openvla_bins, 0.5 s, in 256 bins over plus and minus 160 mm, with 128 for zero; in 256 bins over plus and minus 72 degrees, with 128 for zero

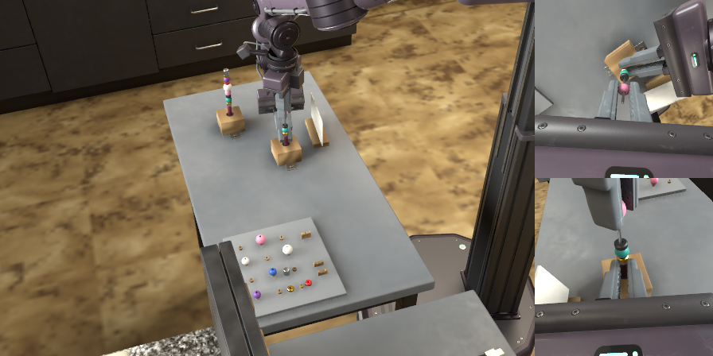R 43 -99 1608, 12 94 -31, -99 11 -4, 9. L 39 -155 1546, 5 74 67, 41 -63 66, 14. Base. Camera 1067, -5 -74 -67

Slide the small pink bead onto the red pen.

128 128 128 128 128 128 0 129 142 142 128 128 128 58 128 128 128
